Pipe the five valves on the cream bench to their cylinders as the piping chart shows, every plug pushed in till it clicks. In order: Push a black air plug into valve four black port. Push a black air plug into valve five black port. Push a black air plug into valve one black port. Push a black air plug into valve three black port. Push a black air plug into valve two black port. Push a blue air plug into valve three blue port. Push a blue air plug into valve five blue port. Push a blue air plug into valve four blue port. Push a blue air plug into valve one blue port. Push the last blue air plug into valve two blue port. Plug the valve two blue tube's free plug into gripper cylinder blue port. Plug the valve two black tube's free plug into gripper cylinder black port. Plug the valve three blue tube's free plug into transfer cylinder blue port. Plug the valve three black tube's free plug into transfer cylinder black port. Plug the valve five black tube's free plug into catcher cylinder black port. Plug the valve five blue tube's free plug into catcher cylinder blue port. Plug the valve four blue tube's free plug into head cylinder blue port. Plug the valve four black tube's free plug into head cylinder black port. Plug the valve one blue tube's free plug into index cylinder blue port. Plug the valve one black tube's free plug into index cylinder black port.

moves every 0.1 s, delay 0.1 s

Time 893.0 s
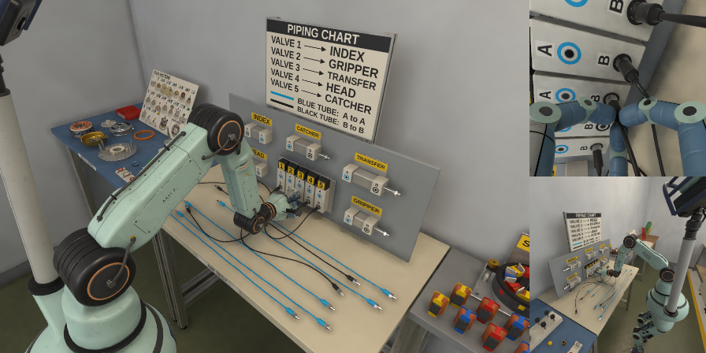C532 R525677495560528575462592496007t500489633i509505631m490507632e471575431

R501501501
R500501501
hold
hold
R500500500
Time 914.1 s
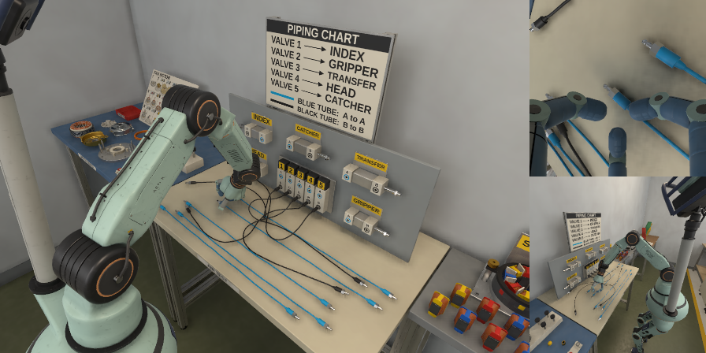C532 R459686506459582540559557443025t500480633i518510633m483510633e457565433

R494513506
R497510503
R499508501t500505500i495497500m504498500
R500506500
R500504500m504498500
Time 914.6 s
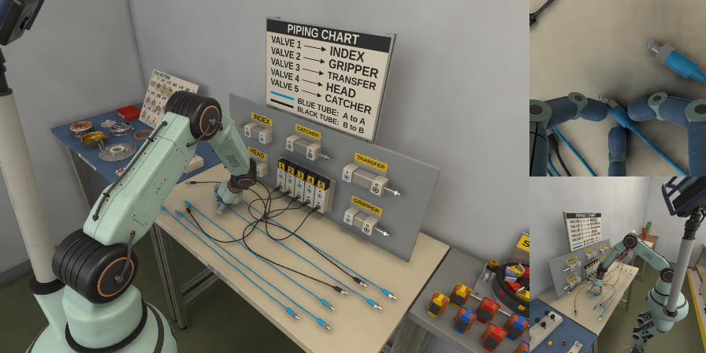C532 R457691508459582540559557443020t500482633i516509633m484508632e457570437

R500504500t500504500i495498500m505499500
Rt500504500i495498500m505499500
Rt500499500i495499500
Rt500500499i498500499m501501500
Rt500502498i496499497m504500498
Rt500504498i495499496m505500497
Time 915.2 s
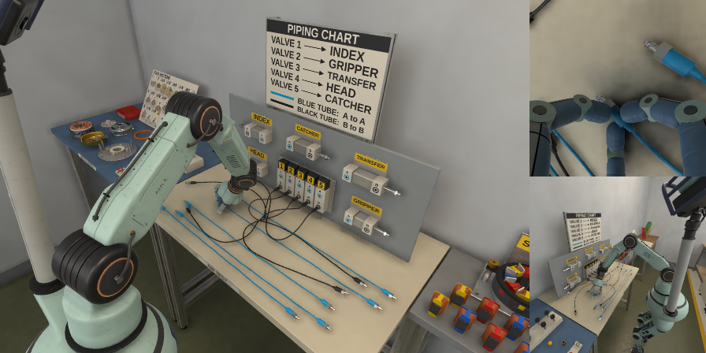C532 R457692508459582540559557443011t500485632i512505633m488504632e457570437

Rt500504498i494499496m506499496
hold
R499501501
R500493499501501500500t500501500
R502483497501503501500
R506475495501508502500t500500501i493498496m507499496
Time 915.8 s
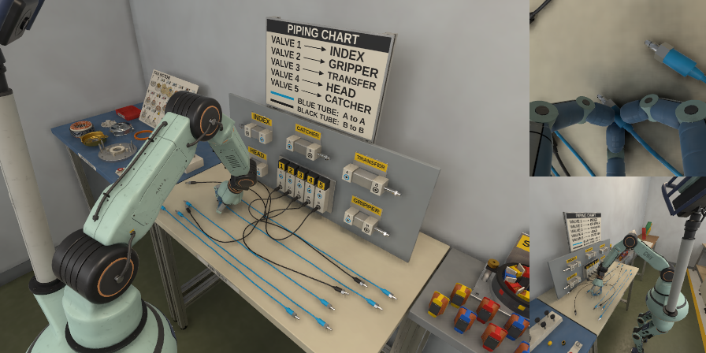C532 R457691508459582540559557443010t500488630i512505633m488505632e457569437

R510473493501514504500
R515476491502518505500i493499496
R519480489502518505500
R522483488501518505500
R524486488501518504500m507500496
